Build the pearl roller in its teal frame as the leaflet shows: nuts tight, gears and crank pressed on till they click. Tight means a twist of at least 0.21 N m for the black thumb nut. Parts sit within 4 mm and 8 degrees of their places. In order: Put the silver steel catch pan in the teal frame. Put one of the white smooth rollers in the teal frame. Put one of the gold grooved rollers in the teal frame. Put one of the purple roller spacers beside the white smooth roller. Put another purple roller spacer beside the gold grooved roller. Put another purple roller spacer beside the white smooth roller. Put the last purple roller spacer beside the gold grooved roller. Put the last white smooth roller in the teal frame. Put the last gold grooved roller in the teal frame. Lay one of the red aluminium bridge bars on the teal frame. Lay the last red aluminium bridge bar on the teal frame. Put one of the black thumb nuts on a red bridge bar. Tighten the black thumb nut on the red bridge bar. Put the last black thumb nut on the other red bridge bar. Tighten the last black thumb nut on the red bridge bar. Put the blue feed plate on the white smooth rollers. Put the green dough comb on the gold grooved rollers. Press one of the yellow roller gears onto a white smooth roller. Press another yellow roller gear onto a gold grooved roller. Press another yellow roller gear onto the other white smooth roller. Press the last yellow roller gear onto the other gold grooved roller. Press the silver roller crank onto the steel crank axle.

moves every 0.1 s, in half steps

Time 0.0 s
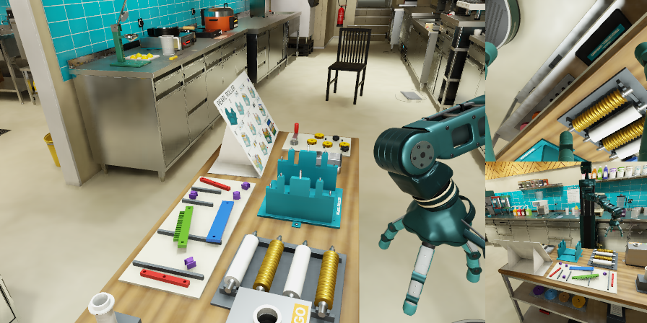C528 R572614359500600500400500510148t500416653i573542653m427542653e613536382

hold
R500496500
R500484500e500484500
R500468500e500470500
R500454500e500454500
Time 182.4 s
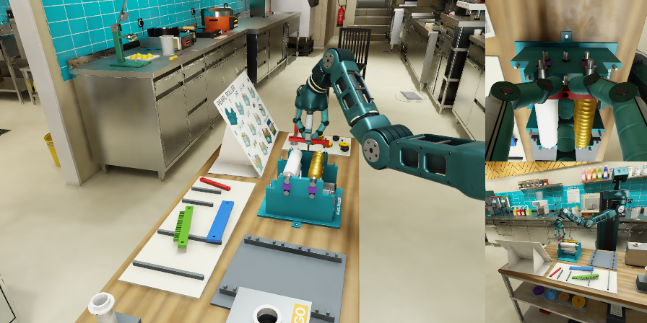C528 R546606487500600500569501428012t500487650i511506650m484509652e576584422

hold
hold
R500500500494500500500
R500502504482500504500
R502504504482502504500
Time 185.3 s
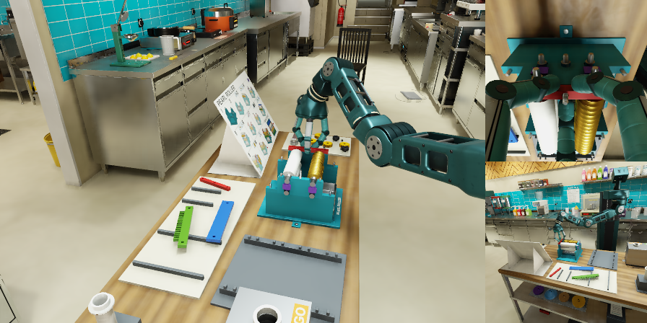C528 R546614487497599490568495427022t500482651i515509650m480512652e578583423

R500500500i510506502m498501500
Ri506503502
R500496500t500499501i502501501
R500476500
R496452500500498498500
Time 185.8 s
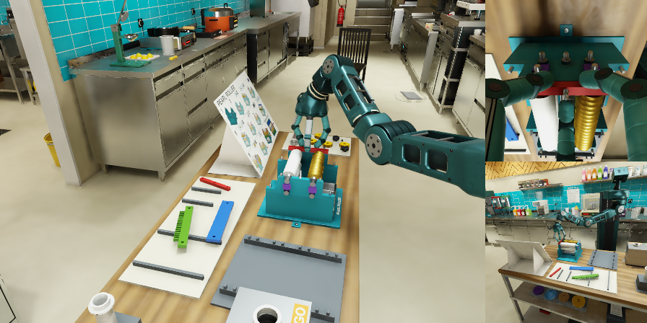C528 R546611488497599490568495427033t500476652i522513652m479512653e578582423

R478434492502492498500
R452430485504486498500
R421442472504484498500
R399458462504482498500
R389474454502482500500
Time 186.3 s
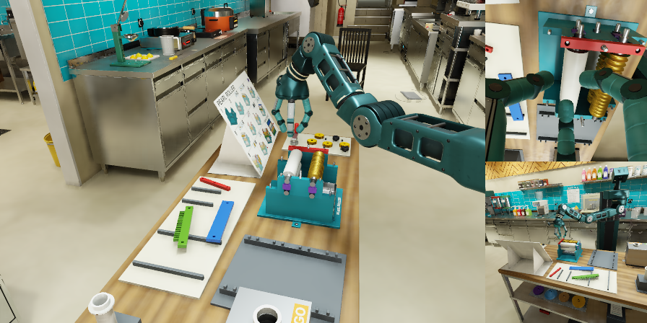C528 R528597481500600493577496437032t500476652i522512652m479512653e568570422

R387482450504482500500
R389488446504482502500
R391492442506482502500
R395496436506482504500
R395498434506482504500
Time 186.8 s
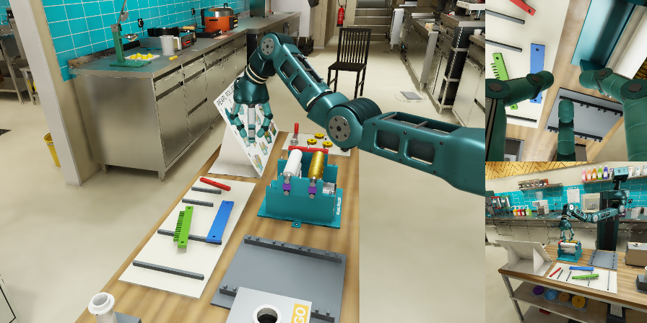C528 R499594467499600497587500450032t500476652i522512652m479512653e552566413

R399498430506484504500
R401498428506484506500
R404500424506482506500
R408502422508482506500
R417500426508484506500
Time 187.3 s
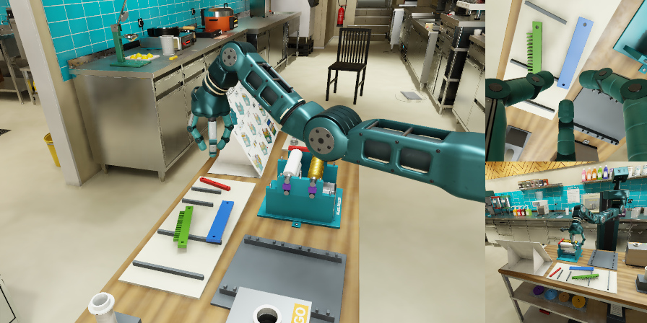C528 R474594447495600503593506464032t500476652i522512652m479512653e539566402

R429502433506486506500
R445502447504488506500
R461502459504492506500
R478500478502496504500
R492500492
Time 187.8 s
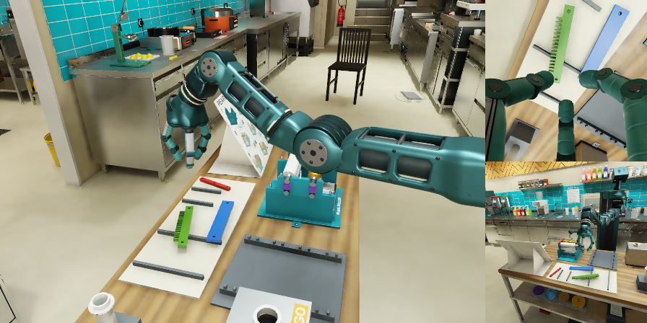C528 R462595437491599506595510472032t500476652i522512652m479512653e533568394

hold
hold
hold
hold
B500500503
B499500512
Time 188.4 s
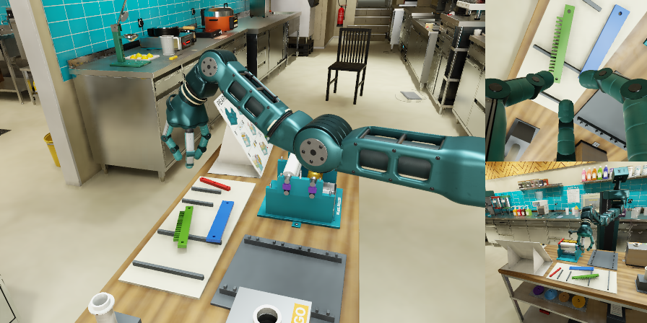C528 R463595437491599506595511472032t500476652i522512652m479512653e533568394

B498500525
R500498496 B496500539
B495500551
R498500496 B494500562
R498500496 B493500570
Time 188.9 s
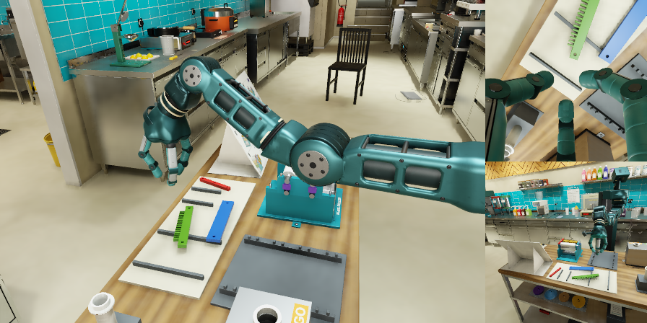C528 R453595413490599505598511485032t500476652i522512652m479512653e529568381

B493500576
B492499581
R500500498500498500500 B492499583
B491499582
B492500580
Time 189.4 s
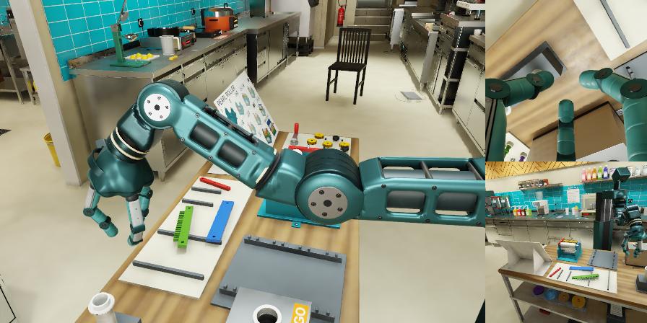C528 R445595365489599502598510514032t500476652i522512652m479512653e527568355

B492500574
R499498502 B493500566
B494500557
R501500503 B495500546
R501502503 B496500532
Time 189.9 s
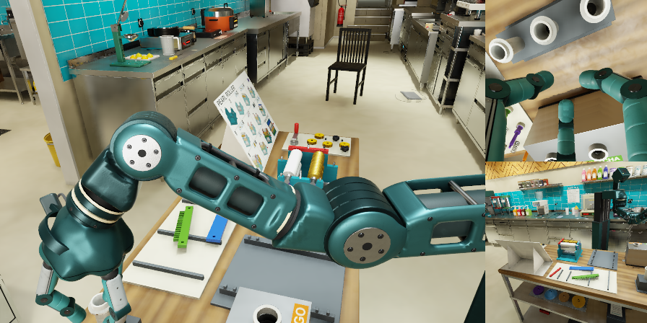C528 R449594326489599499593511535032t500476652i522512652m479512653e531567334

B498500518
R499498504500502500500 B497500506
R499500504 B492500499
B483500498
B474500501
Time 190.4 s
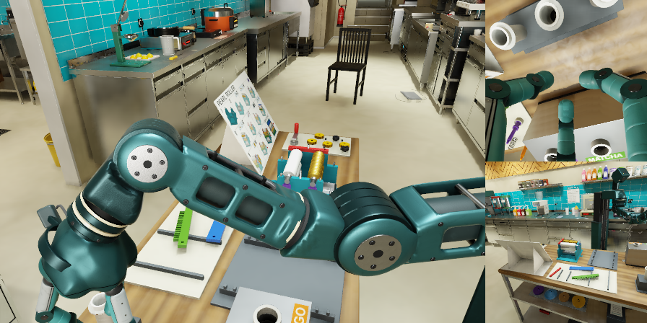C528 R451595325489599500593510537032t500476652i522512652m479512653e534568335

B465500505
B457499507
B450499507
B443499505
B437499504
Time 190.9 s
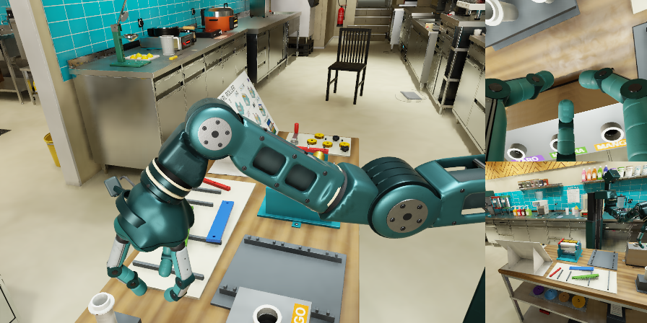C528 R467595342489599499592510537032t500476652i522512652m479512653e550568352

B433499504
B430499503
B428499502
B427499501
B428499500
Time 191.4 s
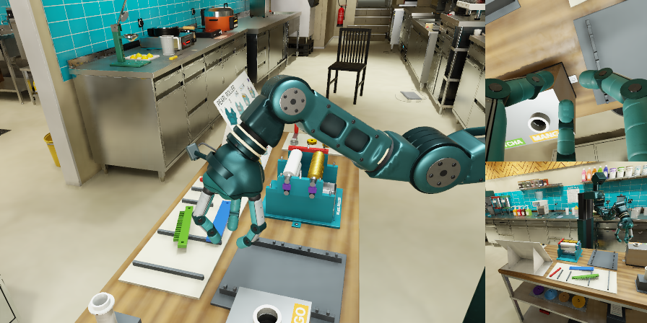C528 R493595368489599499592510537032t500476652i522512652m479512653e575568378

B430499500
B432499499
B436499499
B442499498
B449499498
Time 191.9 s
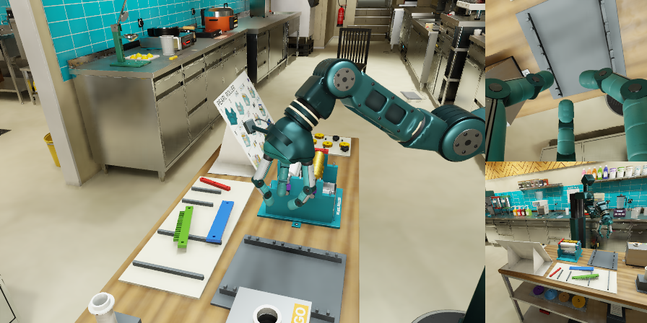C528 R516594393489599499592511537032t500476652i522512652m479512653e598568403

B456499497
B463499498
B472499498
B481499498
B491499498
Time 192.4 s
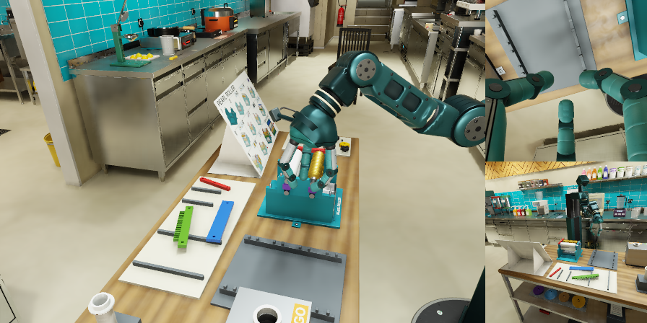C528 R528594407489599499592511537032t500476652i522512652m479512653e610568417

hold
hold
hold
hold
hold
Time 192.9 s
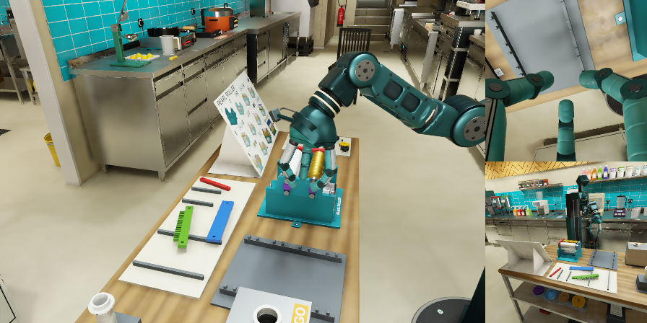C528 R528595407489599499592510537032t500476652i522512652m479512653e610568417

hold
R498500499
hold
hold
hold
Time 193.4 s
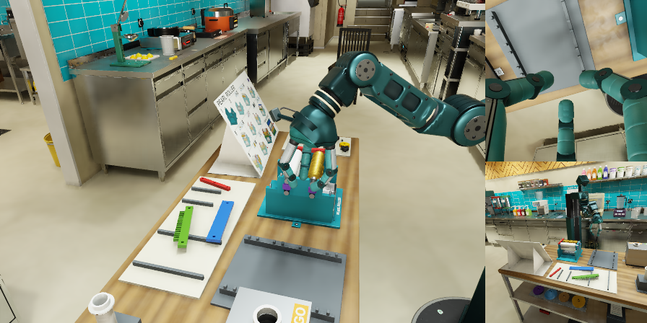C528 R528595407489599499592510537032t500476652i522512652m479512653e610567417

B500500499
B503500494
B506500486
B511500477
R497502500 B515500468
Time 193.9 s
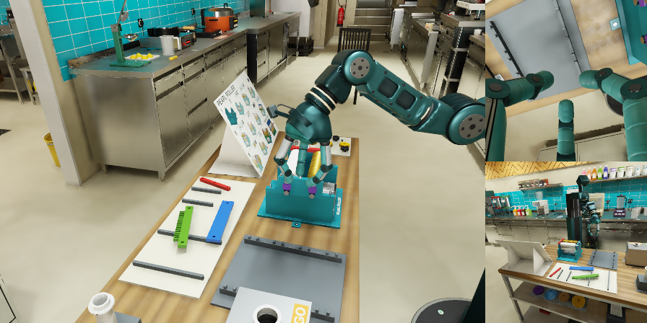C528 R526594412489599500594511533032t500476652i522512652m479512653e608568419

B519499460
R499500502 B521499453
B525499446
R501500503 B528499440
B531498433
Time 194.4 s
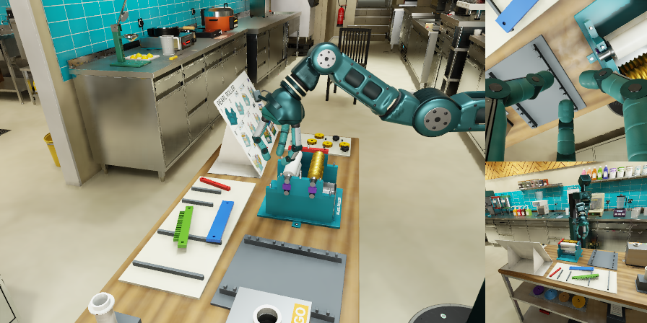C528 R516594439489599502598511515032t500476652i522512652m479512653e598567431

R497502501 B532498427
B534498422
B536497419
B537497416
B537497416
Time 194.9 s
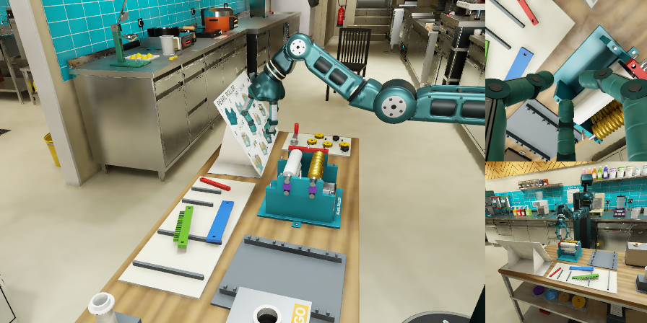C528 R510594483490599505599510487032t500476652i522512652m479512653e586567451

B537497417
B537497416
B536497418
B534497421
B532497426
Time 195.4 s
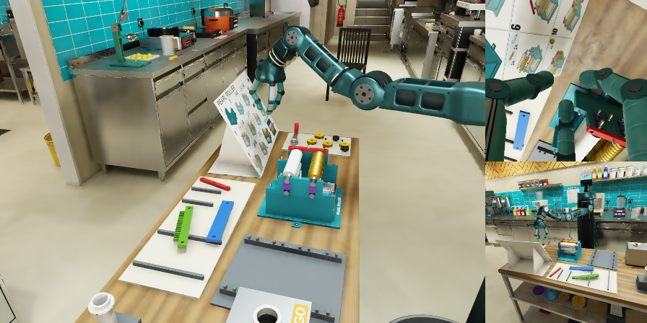C528 R518595528492599507590510458032t500476652i522512652m479512653e582567475

B530497432
B528498438
B525498445
R499500498 B521498453
B518499460
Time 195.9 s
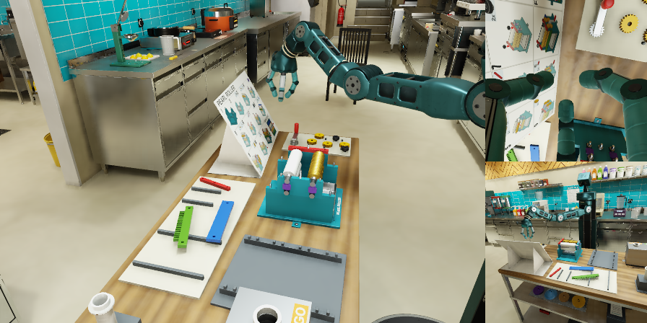C528 R533595560494599509578510439032t500476652i522512652m479512653e583567493

R501498497 B514499469
B510499477
B506499485
R498500496
hold
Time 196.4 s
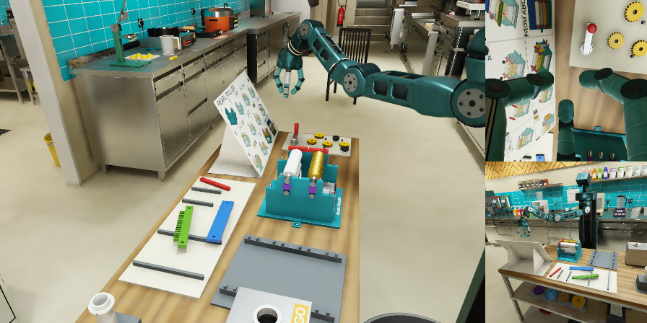C528 R538595568494599509574510433032t500476652i522512652m479512653e583567499

hold
hold
hold
hold
hold
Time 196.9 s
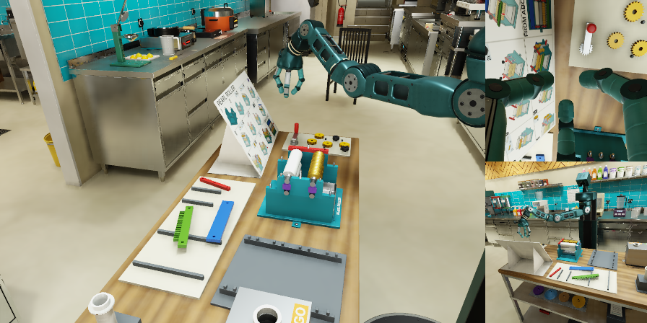C528 R538595568495599509574510433032t500476652i522512652m479512653e583568499

hold
R498498496t500499501m499500500 B500500500
R484496481497496499500t500496501i503501501m497502500
R468492463496490497500t500496500
R450486440496484496500
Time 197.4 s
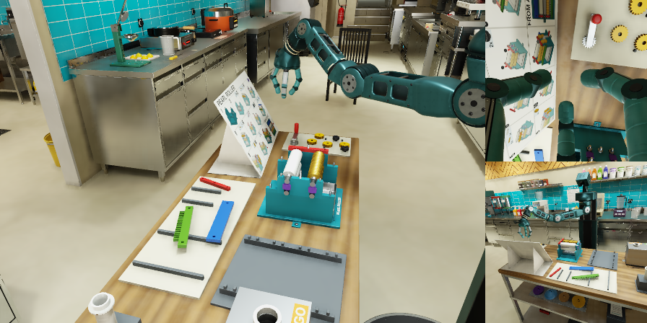C528 R534593563495600508577509436038t500472653i523514653m476514653e582568498

R439484423493480495500
R431482407491478496500
R427480400491476496500
R428482397492476497500
R430480396494476496500
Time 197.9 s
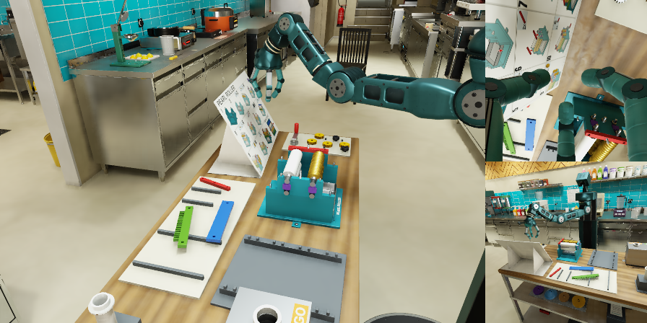C528 R516589539498600500588502453039t500472652i524514653m476514653e570568490

R433484393494476496500
R434484390494476496500
R435492389495476498500
R434498390496476500500
R430512396496478502500
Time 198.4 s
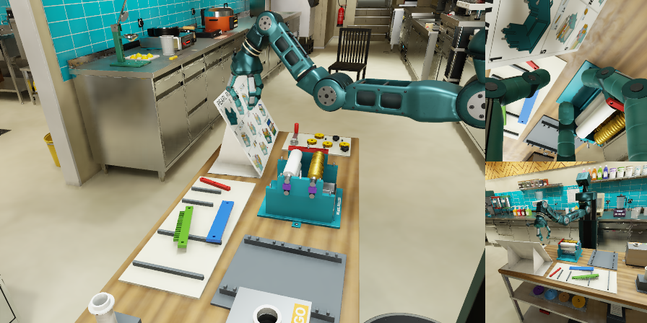C528 R498587510500600496596499474039t500472652i524514653m476514653e558569477

R426528405498480501500
R420548417501482502500
R419564429503486501500
R427572445503490501500
R440570461504492503500
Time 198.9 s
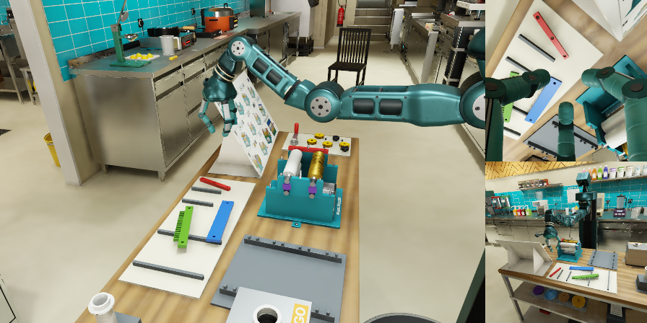C528 R479601491501600498599499487039t500472652i524514653m476514653e550571464

R458562479505494502500
R474552488
R487530496
R496512500501500502500
hold
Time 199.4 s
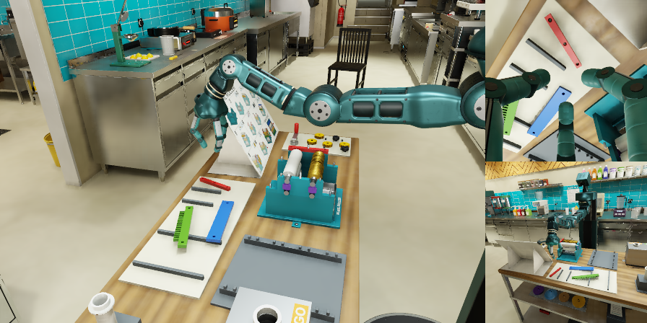C528 R474610489500600500599500489039t500472652i524514653m476514653e548572460

hold
hold
hold
R500520500500498500500
R500546500
R503570501500498500500
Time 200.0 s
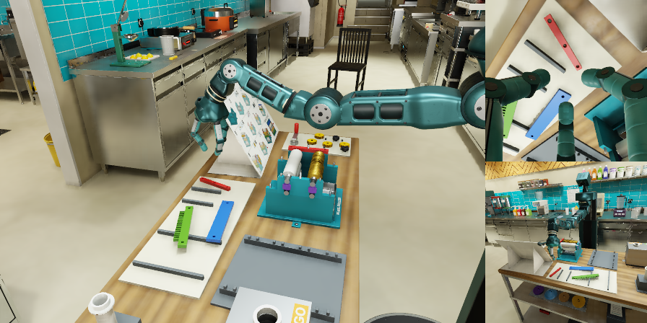C528 R474614489500600500599500490039t500472652i524514653m476514653e549575460

R501582502500496500500
R500592500
R500594500
R500584500
R500568500501498502500
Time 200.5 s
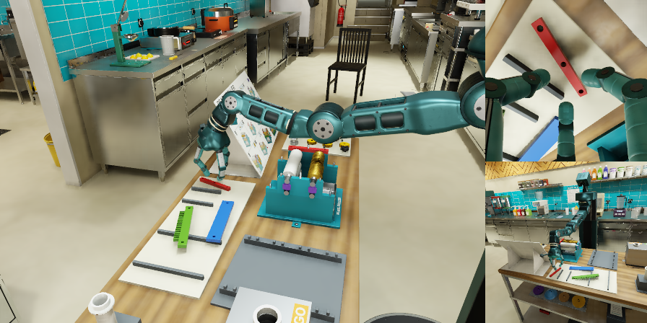C528 R474637489500600500600500491039t500472652i524514653m476514653e551584459

R500548500
R501534502
R499516503
R500506500
hold
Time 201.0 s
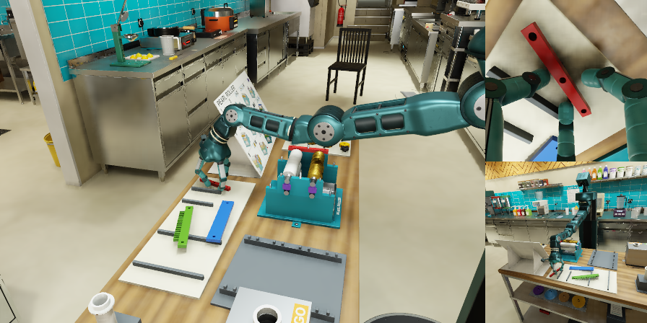C528 R474645489499600500600501492039t500472652i524514653m476514653e551586459

hold
Rt500503500i497498500m503498500
Rt500508500i492495500m508496500
Rt500512500i489493500m511494500
Rt500512500i489494500m511494500
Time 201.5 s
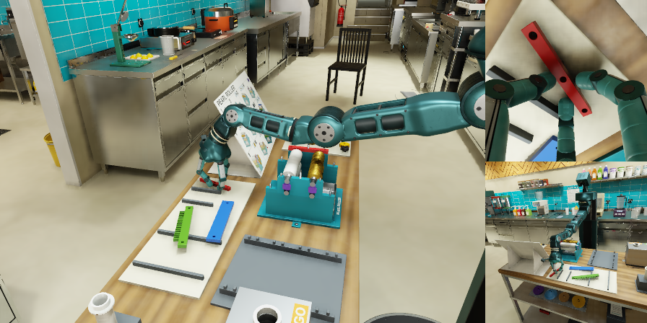C528 R474645489499600500600501492022t500481653i516509653m483510653e552587459

Rt500503499i495497498m505497498
R500500500t500505497i492495495m507496495
Rt500507495i488493492m510494493
hold
hold
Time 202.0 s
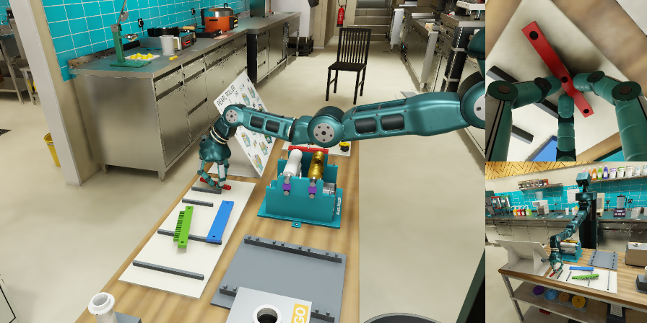C528 R474645489500600500600501492014t500485650i515509652m488507650e552587459

Rt500505498
hold
Ri488493494
Rm507496497
hold
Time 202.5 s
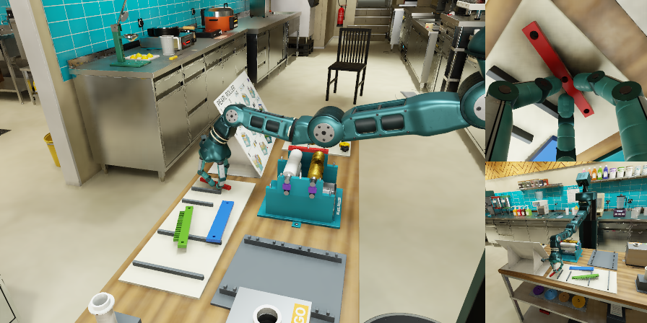C528 R474645489499600500600501492014t500486650i516509652m488507650e552587459

hold
R500498500
R500490500e498486501
R500480500e498474501
R500470500e498466501
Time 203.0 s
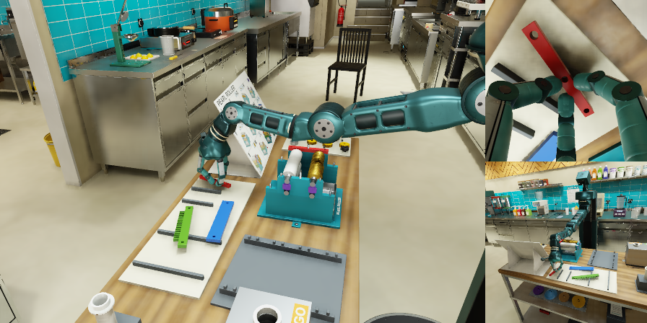C528 R474642489500600500600501492014t500486650i516509653m489507651e551584459

R502464499e498464501
R500454500e498456501
R500446500e498452501
R500440500e500452500
R500442500e500452500
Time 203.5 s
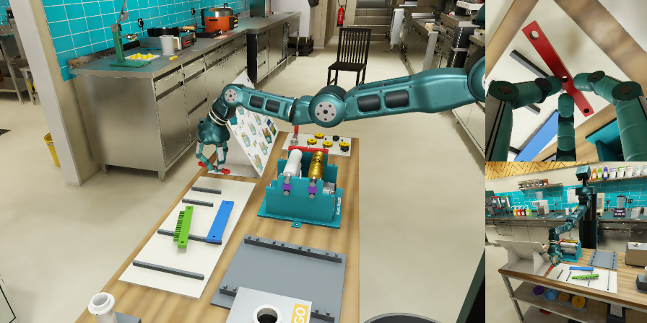C528 R474629489499600500600501492014t500486650i516509653m489507651e551573459

R502450499e500452500
R502452499e500452500
R500454500e500452500
R500454500e498450501
R500452500e498450501
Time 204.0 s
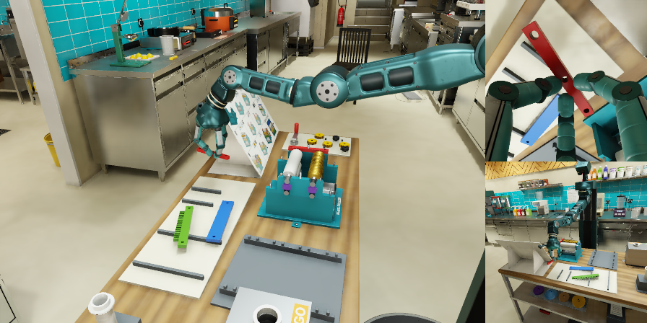C528 R474616489500600500600500492014t500486650i516509653m489507651e551560459

R500452500e500452500
R500452500e500452500
R502454499e500452500
R500452500e500452500
R500452500e500452500
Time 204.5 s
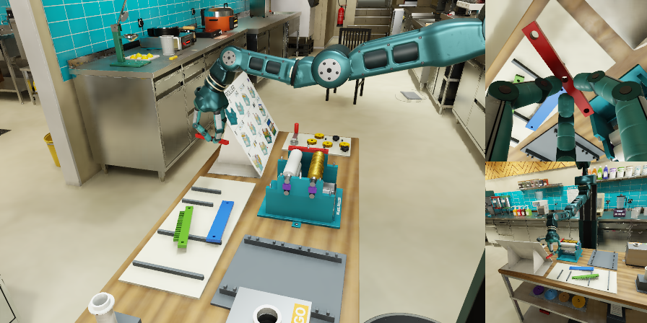C528 R474604489499600500600501492014t500486650i516509653m489507651e551548459

R500450500e500452500
R502452499e500452500
R502454499e500452500
R500454500e500452500
R500452500e498450501
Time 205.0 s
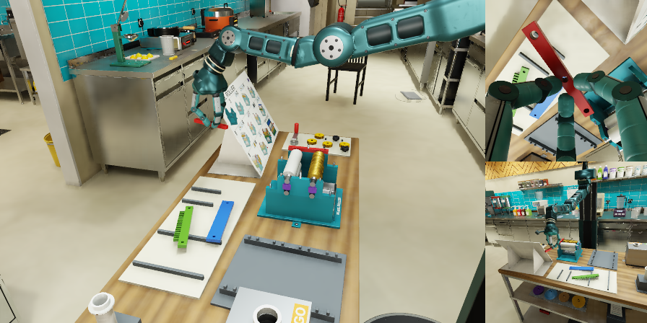C528 R474591489500600500600500492014t500486650i516509653m489507651e551535459

R500452500e498450501
R500458500e500452500
R500466500e500454500
R500476500e500466500
R500484500
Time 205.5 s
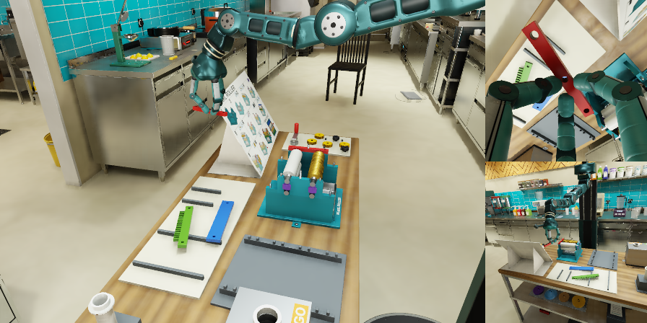C528 R474583489499600500600501492014t500486650i516509653m489507651e551523459

hold
hold
hold
R511504490499498498500
R525512478498494496500
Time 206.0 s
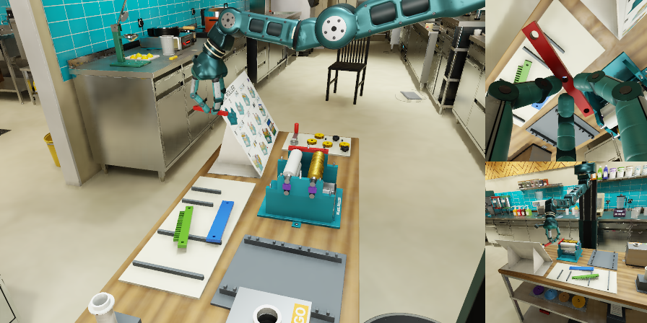C528 R474582489500600500600500493014t500486650i516509653m489507651e552525459

R542522463497492495500
R555524454497490495500
R574528443497488495500
R584526435498486496500
R594526428499486498500
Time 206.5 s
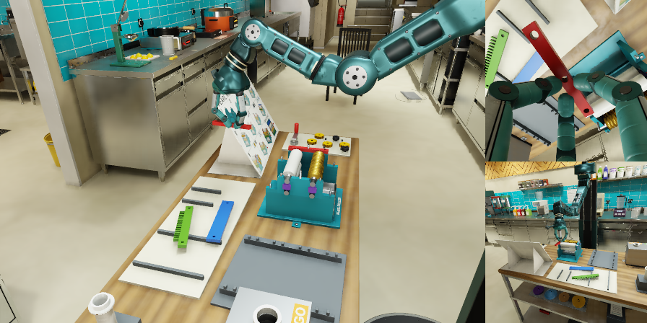C528 R492589474503600499600497504013t500486650i516509653m489507651e564550452

R600522427499488498500
R604522427499488498500
R604520427499488498500
R604524427499488498500
R604524430498488501500
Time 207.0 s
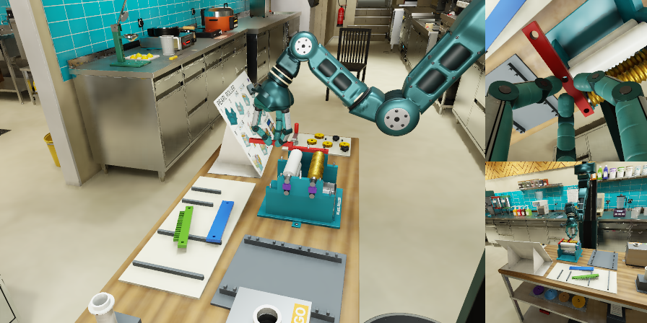C528 R519595455502600500599498514013t500486650i516509653m489507651e585571440

R594530437498488501500
R582536445500488500500
R558542460500490500500
R535544476501492502500
R516532487
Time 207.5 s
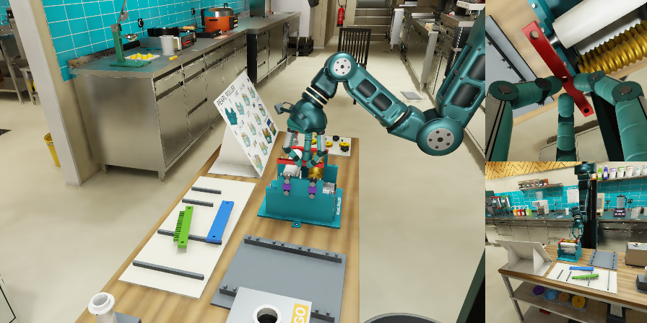C528 R536605444500600500597500523013t500486650i516509653m489507651e606580431

hold
hold
hold
hold
R500500500505500497500
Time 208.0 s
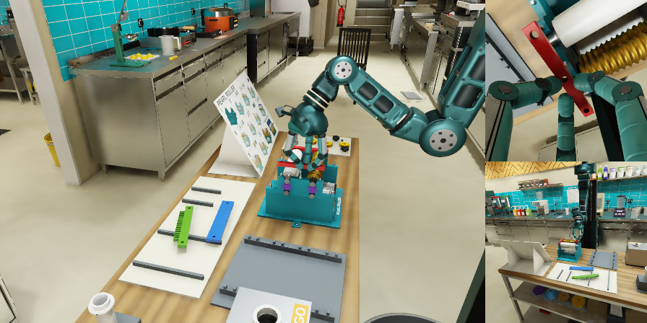C528 R536606444500600501597499523013t500486650i516509653m489507651e607580430

R499504498513500495500
R498508496513502495500
R499510498
R500510500
R501508502
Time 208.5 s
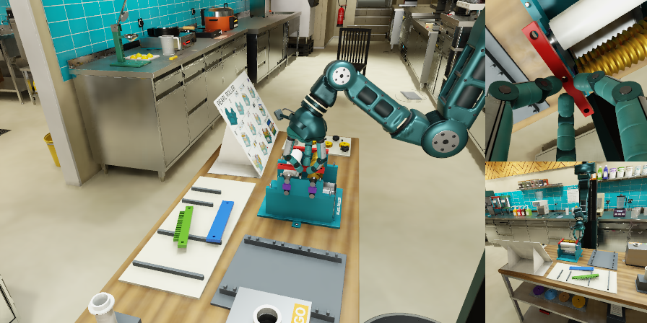C528 R536608444503600507597495522013t500486650i516509653m489507651e607580429

R500506500
R500506500
R500508500
R500510500
R500512500
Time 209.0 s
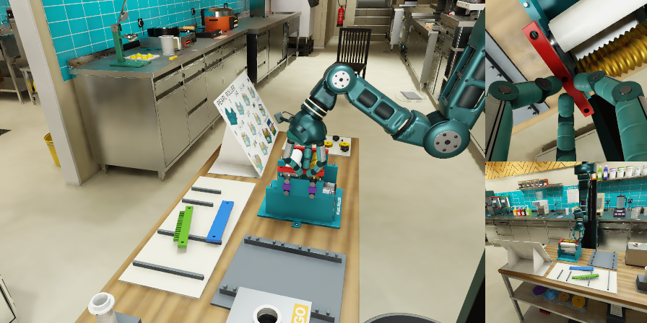C528 R536610444503600507598495522013t500486650i516509653m489507651e608580429

R500512500
R502510499
R500508500
R500508500
R500508500
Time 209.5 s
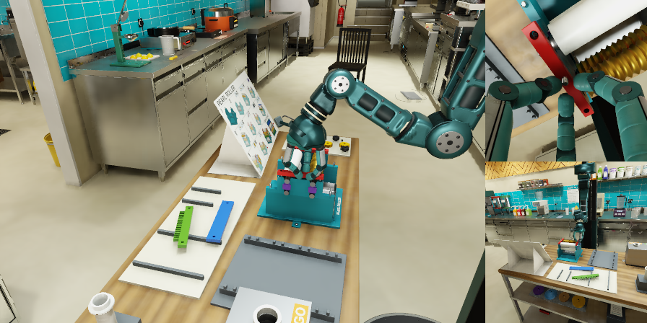C528 R536613444503600507598495522013t500486650i516509653m489507651e610581428

R500508500
R500506500
R500504500
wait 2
Rt500503499i489494495m506497497
Rt500498500i494497497m501500499
Rt500493502i502501499m494504501
